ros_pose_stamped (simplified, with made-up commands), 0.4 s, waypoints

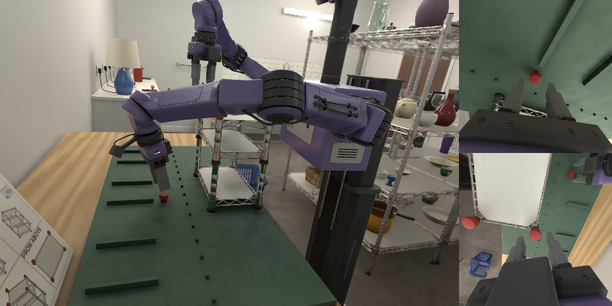R 465 -43 325, 0 1 -100, 89 45 1, 42. L 580 146 72, -24 -9 -97, 35 -94 0, 42. Base. Camera 557 860 407, -21 -93 -32, -98 19 10
right_pose: {position: {x: 0.4646, y: -0.0428, z: 0.3254}, orientation: {x: 0.523, y: 0.853, z: 0.004, w: 0.000}}
right_gripper: {position: 0.0421}
left_pose: {position: {x: 0.5804, y: 0.1458, z: 0.0718}, orientation: {x: 0.976, y: 0.175, z: -0.127, w: 0.022}}
left_gripper: {position: 0.0417}
base: {forward: 0.0000, left: 0.0000, turn_left: 0.000}

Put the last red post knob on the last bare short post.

right_pose: {position: {x: 0.4642, y: -0.0436, z: 0.3247}, orientation: {x: 0.520, y: 0.854, z: 0.002, w: 0.000}}
left_pose: {position: {x: 0.5741, y: 0.1443, z: 0.0325}, orientation: {x: 0.976, y: 0.175, z: -0.127, w: 0.022}}
base: {forward: 0.0001, left: 0.0000, turn_left: 0.000}
